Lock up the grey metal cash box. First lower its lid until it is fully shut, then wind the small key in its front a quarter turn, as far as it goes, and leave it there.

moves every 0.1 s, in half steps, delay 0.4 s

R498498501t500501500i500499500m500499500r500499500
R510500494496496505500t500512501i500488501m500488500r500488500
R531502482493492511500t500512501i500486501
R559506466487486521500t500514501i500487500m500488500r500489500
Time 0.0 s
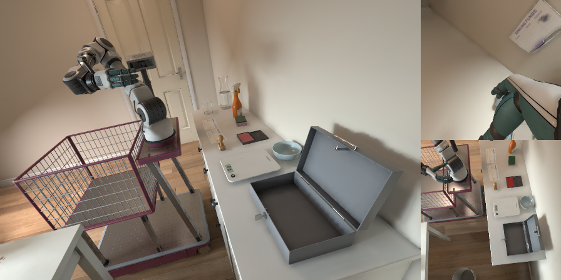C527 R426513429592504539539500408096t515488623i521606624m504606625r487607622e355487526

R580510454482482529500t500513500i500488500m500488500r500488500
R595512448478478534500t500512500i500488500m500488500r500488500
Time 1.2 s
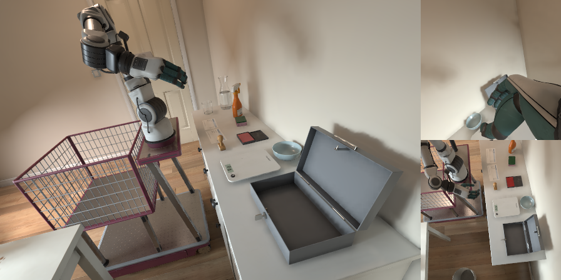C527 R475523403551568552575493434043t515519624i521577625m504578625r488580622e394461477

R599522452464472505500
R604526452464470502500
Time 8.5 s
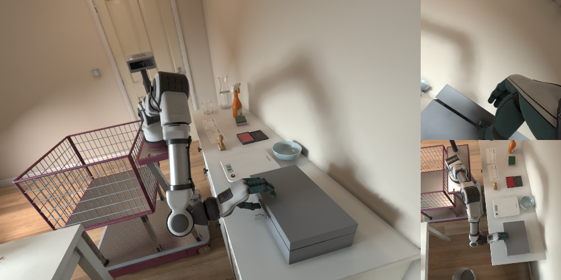C527 R521605350583554516553416510050t515514624i521580625m504579625r488580622e463528397

R498500501
R498500504
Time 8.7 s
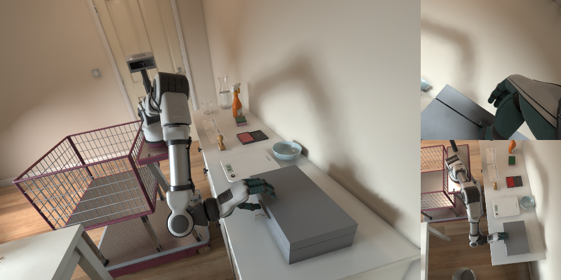C527 R521606350583554516553416510050t515514624i521580625m504579625r488580622e463529397

Rt500499500
R498498501t499498500
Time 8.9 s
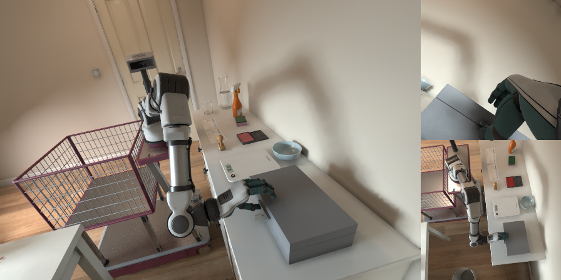C527 R521606350583554516553416510049t515515624i521580625m504579625r488580622e463529396

hold
hold
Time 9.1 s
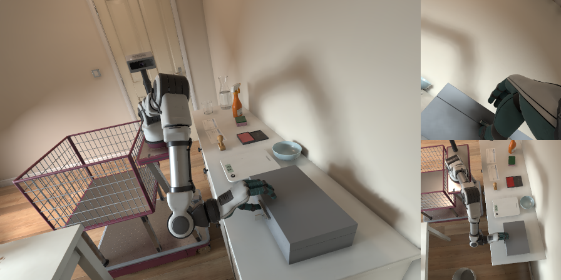C527 R521607350583554516553416510048t516516624i521580625m504579625r488580622e463529396

R481498499504502500500t500506500i500494500m500494500r500494500
R465500495512508500500t500512500i500488500m500488500r500488500e468496484
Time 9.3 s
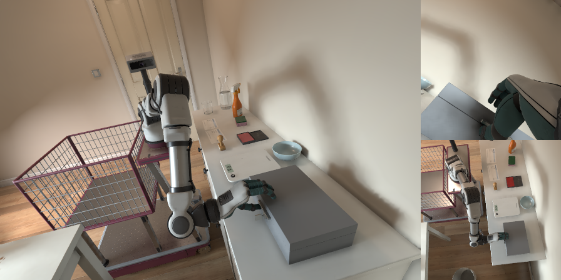C527 R521607351583554516553416510048t516516624i521580625m504579625r488580622e463529396

R453500490529518502500i500488500m500488500r500488500e449482479
R449498488544528505500t500503500i500498500m500499500r500495500
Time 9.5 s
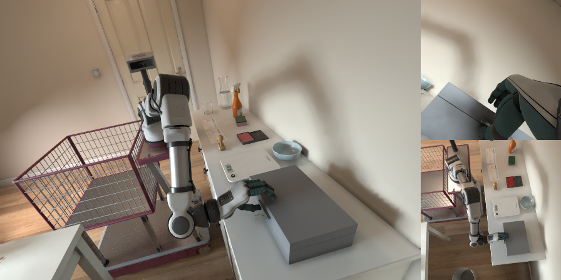C527 R521607350583554516553416510049t515515624i521580625m504579625r488580622e463529396

R453502486563538510500t501507498i500497499m500499499r500497500
R460506482579548510500t501509498i500495499m500497499
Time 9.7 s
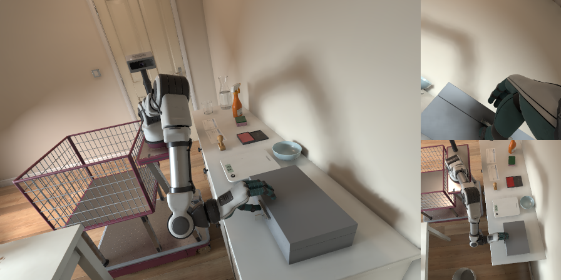C527 R519607350583553516553415507042t515518624i521576625m504576625r488576622e461529395

R474512483587550510500t500501500i500497500m500496500
R486514483589552511500t500507498i500495499m500497499
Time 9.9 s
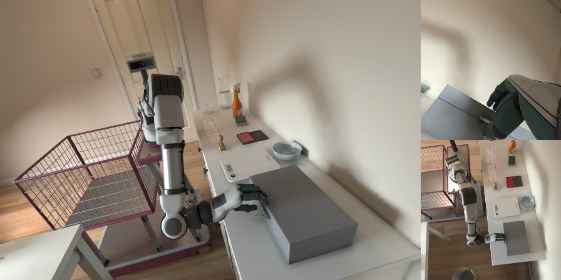C527 R514608349584552516554416493028t515525624i521568625m504569626r488568622e455526393

R497512488586550513500t502523492i499487496m500493498
R505512493581546513500t500501500i500499500m500499500
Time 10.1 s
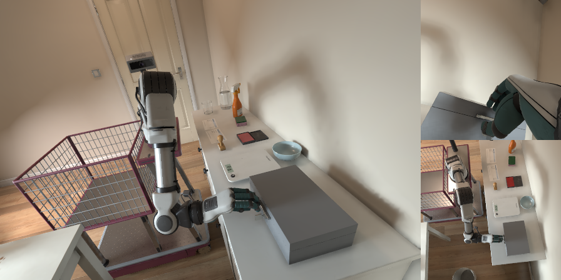C527 R509608347584551516553423464025t516528623i521568625m504569625r488567622e452522394

R511508496566536511500t501506498i500496499m500496499
R515504498551528508500t498484505i501508503m500503502
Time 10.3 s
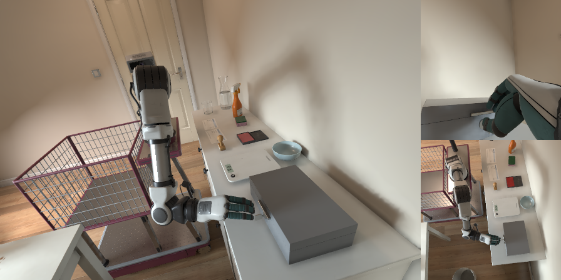C527 R507610345586549517546442433020t516531623i521565625m504566625r488566622e450517396

R510500501528516505500t499488504
hold
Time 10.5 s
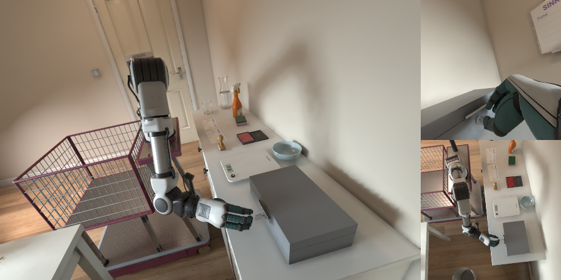C527 R507612343586548516534469411001t517544619i520557622m504562623r488566622e451511399

Rm500501500
hold
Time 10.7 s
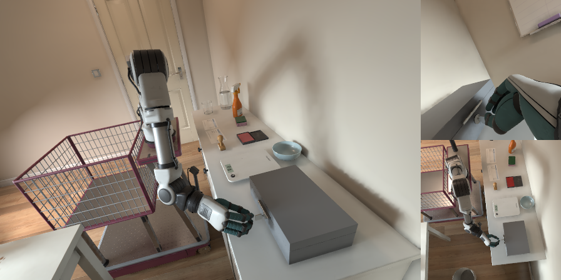C527 R509613343587546517523492403004t516541620i521558623m504562624r488566622e451508402

hold
R498496501500500500500
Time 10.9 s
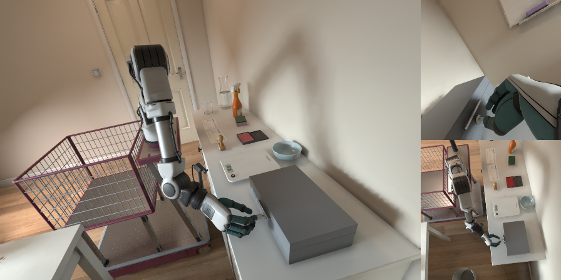C527 R510613343587546516519500402019t515530624i521565625m504565625r488566622e452507403

R504498502t500506500i500494500m500495500r500494500
R512502505
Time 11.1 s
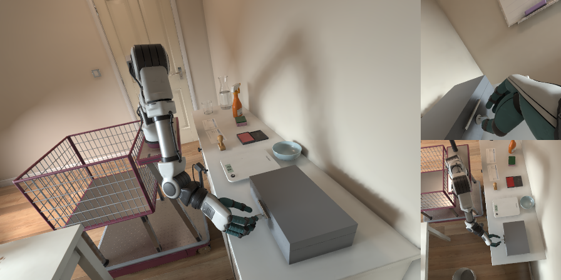C527 R510613343587546516519500402022t515528625i521565626m504565625r488566622e452507403

R517504506t500506500i500493500m500495500r500494500
R516504504501500502500t500505500i500494500m500495500r500494500
R512504505t500505500i500493500m500495500r500494500
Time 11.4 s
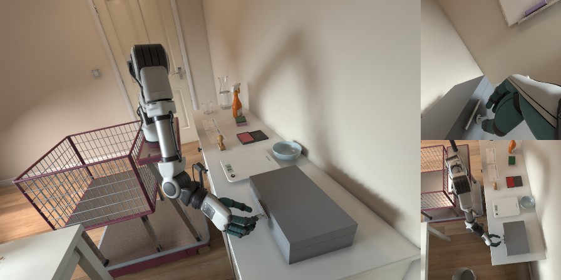C527 R510613343587546516519500402019t515530625i521564626m504564625r488565622e452507403

R506502503500500500500t500505500i500493500m500495500r500494500
R504500502t500505500i500496499m500495500r500495500
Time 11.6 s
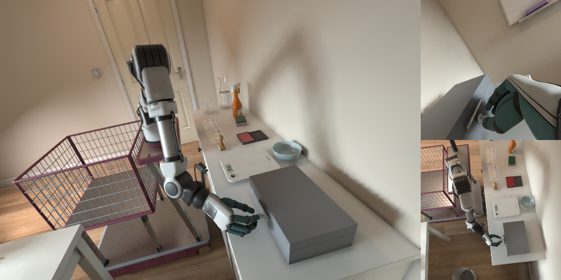C527 R512614343587547516519500402011t515534625i521559626m504560625r488560622e453508403

Rt500505500i499498499m500495500
Rt501516493i498487495m500496497r500494499
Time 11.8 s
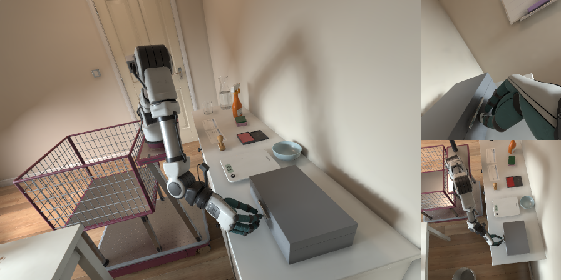C527 R514615344587547517519501402004t515537625i521555626m504557625r487556622e454508403

Rt504531483i498478490m501492494
R499496503503502501500t506540474i497471485m501487492
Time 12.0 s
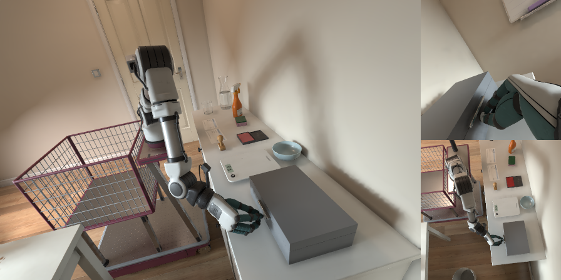C527 R514615344587547517519500402000t515539625i522554627m504555626r487553622e455508403

R498496501t505533481i498475488m501490494r500499500
R498496501t504527486i499479490m500491496
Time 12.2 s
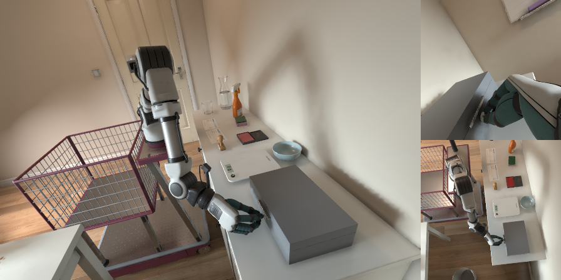C527 R514615344587547517519500402000t515541625i521554626m504554626r487550622e455508403

hold
R498496501503500501500i498479490
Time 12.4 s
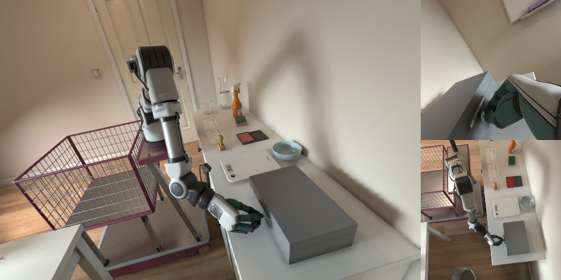C527 R515616344587547517518501402000t515542624i521553626m504554625r487547621e455508403

R498496501505502501500
R498496501513508502500
